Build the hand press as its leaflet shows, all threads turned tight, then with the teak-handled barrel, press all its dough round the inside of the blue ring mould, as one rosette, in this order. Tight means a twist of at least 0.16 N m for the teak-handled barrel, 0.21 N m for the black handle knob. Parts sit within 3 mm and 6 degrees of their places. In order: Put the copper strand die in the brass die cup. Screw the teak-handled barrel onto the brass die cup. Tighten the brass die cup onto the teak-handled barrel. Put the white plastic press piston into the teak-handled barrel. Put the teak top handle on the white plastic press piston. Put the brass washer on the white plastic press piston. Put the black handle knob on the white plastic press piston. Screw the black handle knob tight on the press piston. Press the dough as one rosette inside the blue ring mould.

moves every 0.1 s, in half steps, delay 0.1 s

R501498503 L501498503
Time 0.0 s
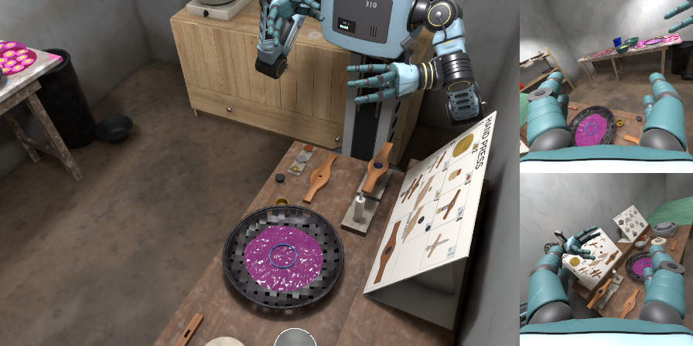C546 R514625504525507403409536479112t519434631i519566631m481566631r481434631e495695575 L546637450400507501503532595112t519566631i519434631m481434631r481566631e634690489

R501494503 L501494503
R501482503e500482500 L501480503e498482499
R501464503e500464500 L501462503e498464499
R500444504e499446497 L500444504e498446496
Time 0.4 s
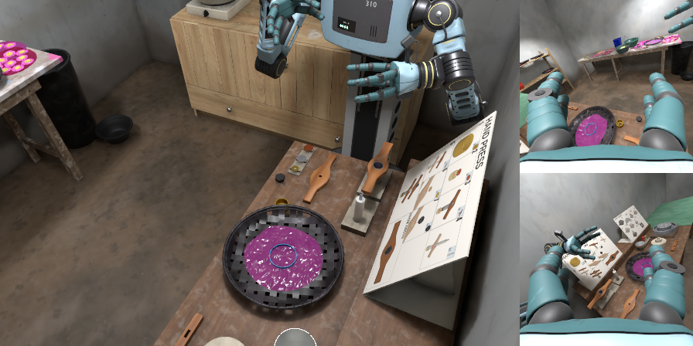C546 R514623504525507403409536479112t519434631i519566631m481566631r481434631e495693574 L546635450400507501503532595112t519566631i519434631m481434631r481566631e634688488

R500434504e497438493 L500434504e499438495
R500434504e498438496 L500434504e498438496
R501436503e498438496 L501436503e498438496
R501440503e500442500 L501442503e498442499
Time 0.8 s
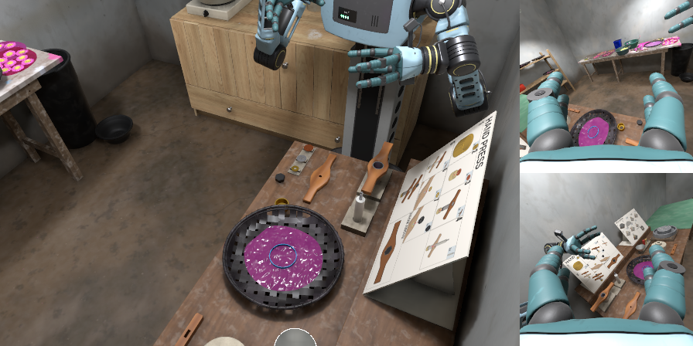C546 R514613504525507404409536479112t519434631i519566631m481566631r481434631e494683574 L546625450400507501503532595112t519566631i519434631m481434631r481566631e634678488

R501450503e503450507 L501448503e500446504
R500464504e506464513 L501464503e500460507
hold
hold
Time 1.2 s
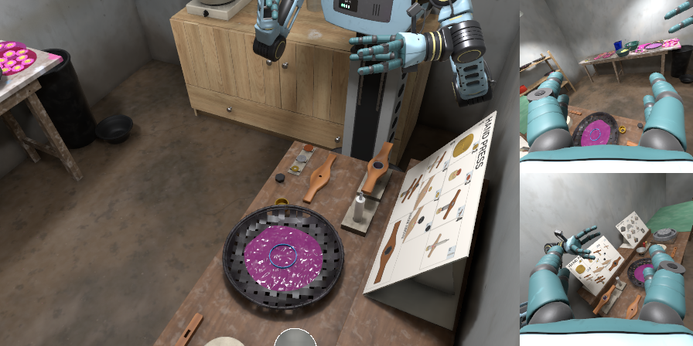C546 R514606504525507403409536479112t519434631i519566631m481566631r481434631e495676575 L546618450400507501503532595112t519566631i519434631m481434631r481566631e634671489

R499498502
hold
hold
hold
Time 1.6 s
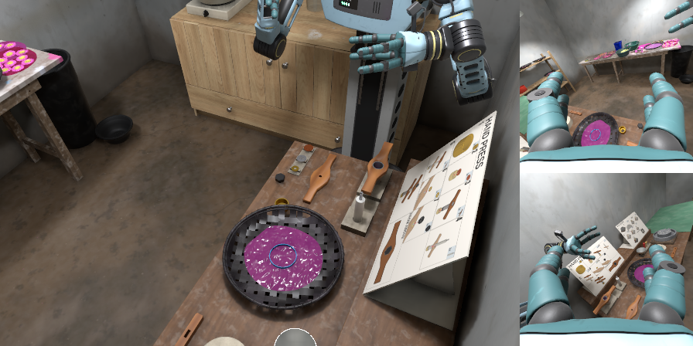C546 R514606504525507403409536479112t519434631i519566631m481566631r481434631e495676575 L546618450400507501503532595112t519566631i519434631m481434631r481566631e634671489

L500498504
B501498502
B502492506
B504484512
B507476518
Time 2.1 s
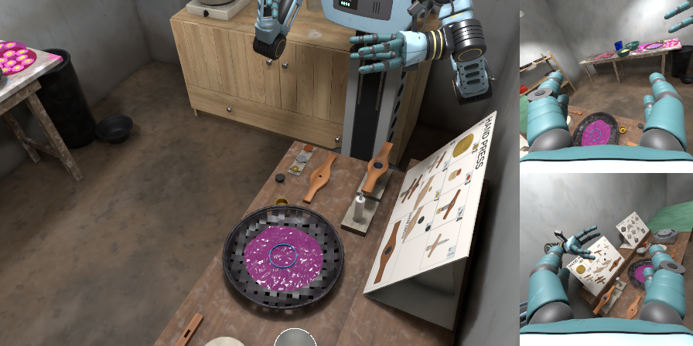C546 R514606503526507404409535478112t519434631i519566631m481566631r481434631e492676575 L546618450400507500502532595112t519566631i519434631m481434631r481566631e633671491

B510468523
B512461528
B514455533
B516450538
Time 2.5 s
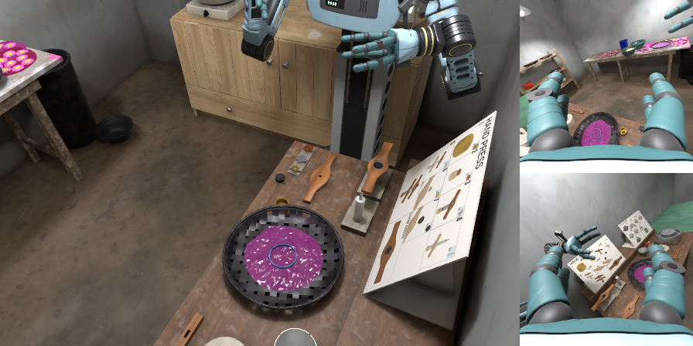C546 R505606503534507406411536471112t519434631i519566631m481566631r481434631e477676572 L541618453401507492495532595112t519566631i519434631m481434631r481566631e624671500

B517445541
B519441544
B520438547
B521435549
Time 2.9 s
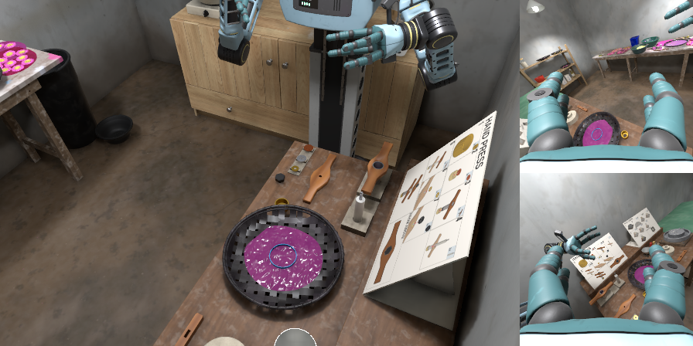C546 R490606501547507412416535458112t519434631i519566631m481566631r481434631e454676566 L533618456403507478481532593112t519566631i519434631m481434631r481566631e610671514

B521433550
B522433550
B522434549
B521436548
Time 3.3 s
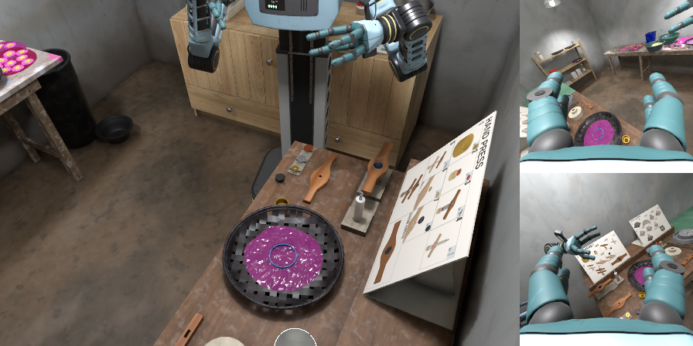C546 R474606496560507420424536446112t519434631i519566631m481566631r481434631e430676555 L524618459407507463467532589112t519566631i519434631m481434631r481566631e591671528

B520438547
B519442544
B517446541
B515450537
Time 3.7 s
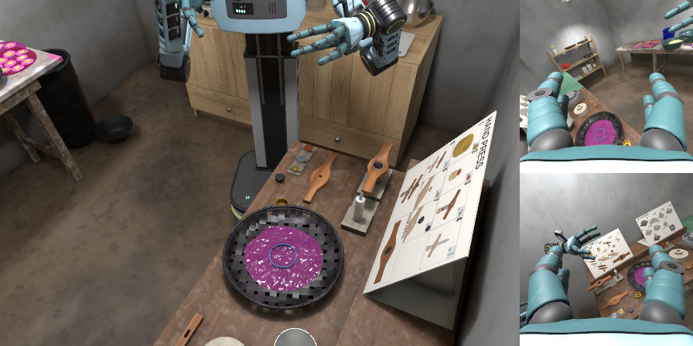C546 R463606490569507428431536437112t519434631i519566631m481566631r481434631e410676542 L517618459412507452457532584112t519566631i519434631m481434631r481566631e573671537

B514456533
B512463528
B509470523
B506477517
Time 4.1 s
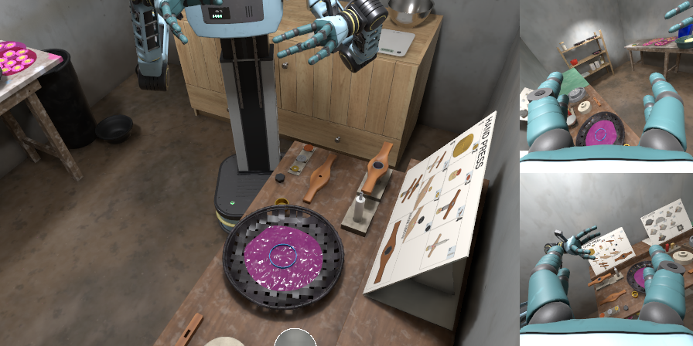C546 R453606484576507436438536430112t519434631i519566631m481566631r481434631e398676532 L510618459418507443448532579112t519566631i519434631m481434631r481566631e561671542

B504485511
B502492505
B503496505
B506493513
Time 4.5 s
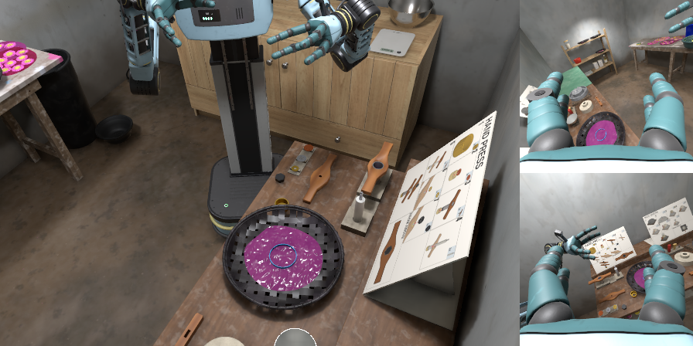C546 R452606483578507438440536429112t519434631i519566631m481566631r481434631e394676529 L509618459419507441446532578112t519566631i519434631m481434631r481566631e558671543

B511487525
B517480537
B523475547
B527470556
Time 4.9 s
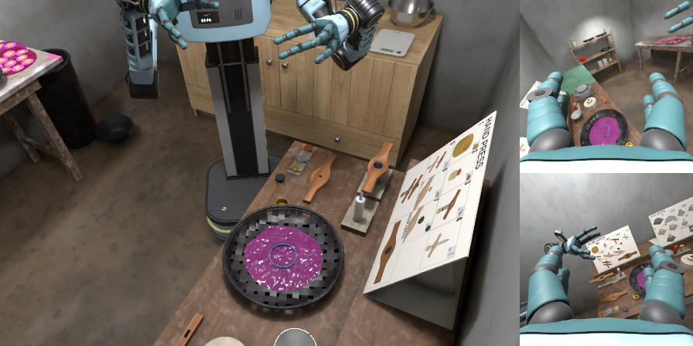C546 R456606478583507444446535424112t519434631i519566631m481566631r481434631e394676515 L515618459424507435440532573112t519566631i519434631m481434631r481566631e554671546

B531467564
B534464570
B536462574
B537461576
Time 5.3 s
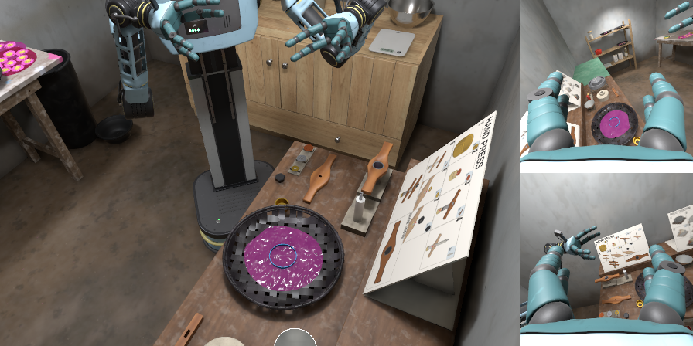C546 R464606464592507462462536415112t519434631i519566631m481566631r481434631e397676488 L526618457439507421426532560112t519566631i519434631m481434631r481566631e547671551

B537460577
B537461576
B535463572
B532466567
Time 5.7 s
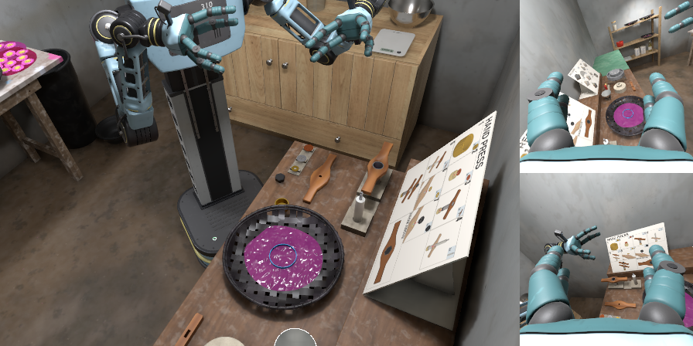C546 R479606450599507487485536408112t519434631i519566631m481566631r481434631e406676459 L540618459461507408414532539112t519566631i519434631m481434631r481566631e538671556

B528469560
B525473551
B520478542
B514484531
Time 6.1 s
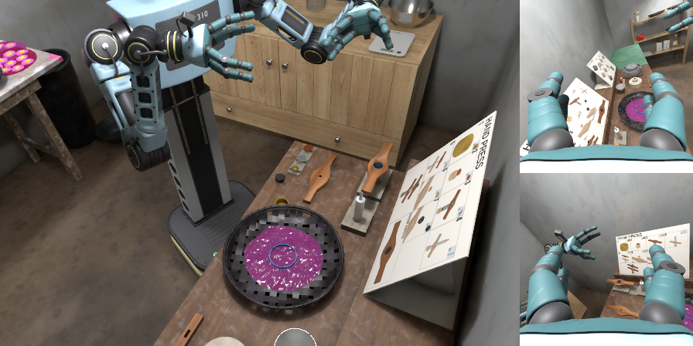C546 R489606444600507502499536407112t519434631i519566631m481566631r481434631e417676441 L549618462475507403409532526112t519566631i519434631m481434631r481566631e532671557

B508490519
B504496508
hold
hold
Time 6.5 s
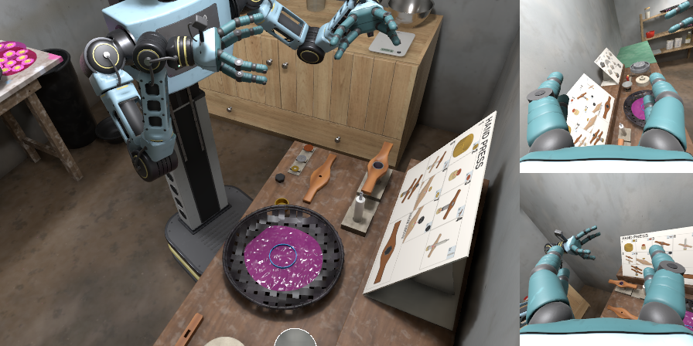C546 R493606442600507507504536407112t519434631i519566631m481566631r481434631e419676437 L551618464480507402408532521112t519566631i519434631m481434631r481566631e530671558

hold
hold
hold
hold
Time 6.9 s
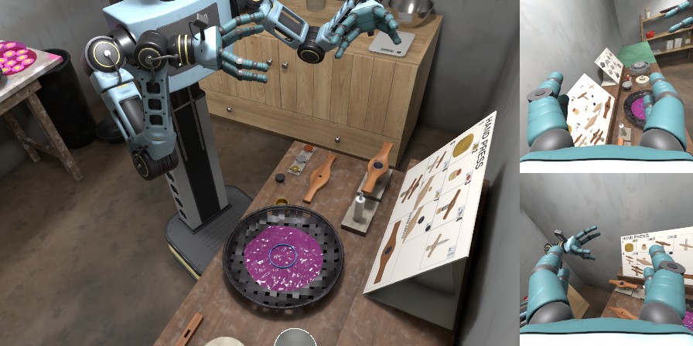C546 R493606443600507507504536407112t519434631i519566631m481566631r481434631e419676437 L552618464480507402408532521112t519566631i519434631m481434631r481566631e530671558

hold
hold
L496498500499500502500
L491494499496502510500
L483488497493506524500e494506499
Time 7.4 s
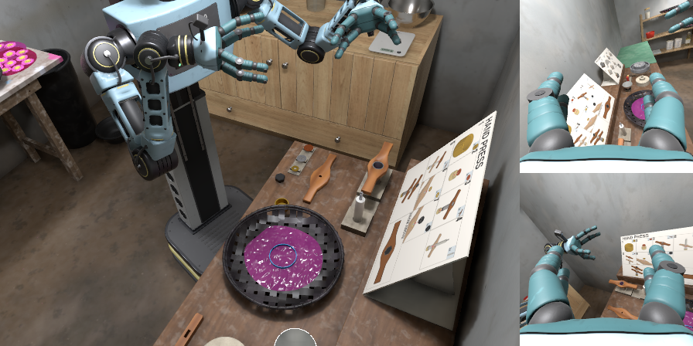C546 R493606443600507507504536407112t519434631i519566631m481566631r481434631e419676437 L551618464480507402407532521112t519566631i519434631m481434631r481566631e530671557

L472480497489510545500e489510498
L461470495484516568500e484518500
L454460498479522592500e477524500
L453450504476530616500e468532499
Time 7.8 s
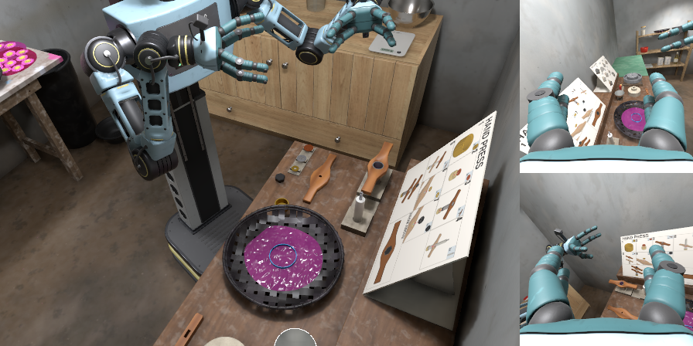C546 R493606443600507507504536407112t519434631i519566631m481566631r481434631e419676437 L547615463474495404404508525112t519566631i519434631m481434631r481566631e528673558

L462442512475540641500e461536499
L477440523473552664500e453540500
L497444531473566683500e445542502
L524456541473580701500e438544502
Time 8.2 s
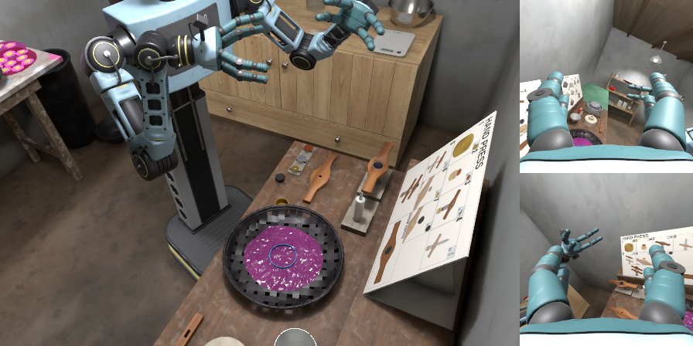C546 R493606443600507507504536407112t519434631i519566631m481566631r481434631e419676437 L542605465472460413431445547112t519566631i519434631m481434631r481566631e521679558

L555476545469594716500e432546503
L582506543465608727500
L600546535457616736500
L609590524447622740500
